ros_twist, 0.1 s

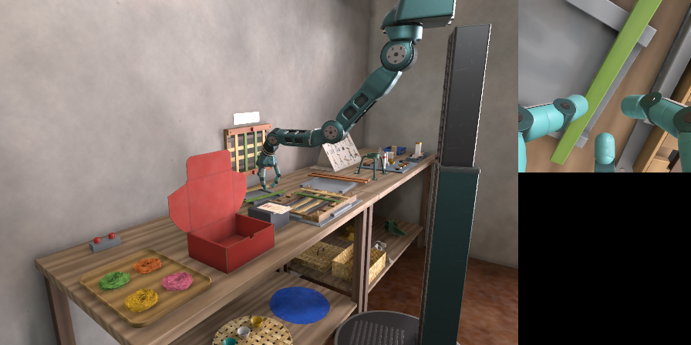R 618 -93 78, 0 0 -100, -88 48 0, 34, tips 0 -26 153, 22 13 152, -21 12 152. Base. Camera 32 1280 492, 40 -89 -23, -91 -41 -3

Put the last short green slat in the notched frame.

twist: {linear: {x: 0.005, y: 0.002, z: -0.016}, angular: {x: 0.03, y: 0.01, z: 0.03}}
gripper: {position: 0.033}
thumb: {thumb_x: 0.000, thumb_y: 0.000, thumb_z: 0.000}
index: {index_x: 0.000, index_y: 0.000, index_z: 0.000}
middle: {middle_x: 0.000, middle_y: 0.000, middle_z: 0.000}
cmd_vel: {linear: {x: 0.000, y: 0.000}, angular: {z: 0.00}}
